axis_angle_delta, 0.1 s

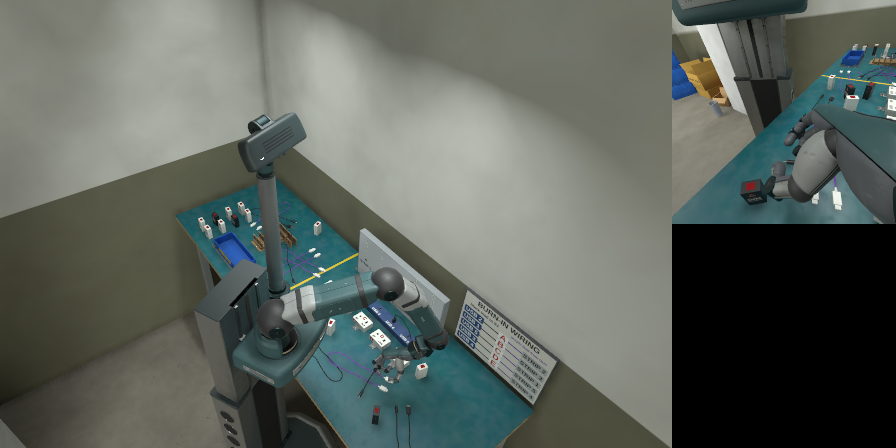R 355 177 157, -4 -71 -70, -98 15 -9, 16, tips 17 25 106, 17 69 107, 6 43 74. Base. Camera 623 -701 1617, -35 68 -65, 88 47 1

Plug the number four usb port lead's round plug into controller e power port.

position: -4.0 1.6 -2.2; rotation: -0.30 0.39 0.87 8.1; gripper: 1.6; thumb: 0.0 0.0 0.0; index: 0.0 0.0 0.0; middle: 0.0 0.0 0.0
base: 0.0 0.0 0.0
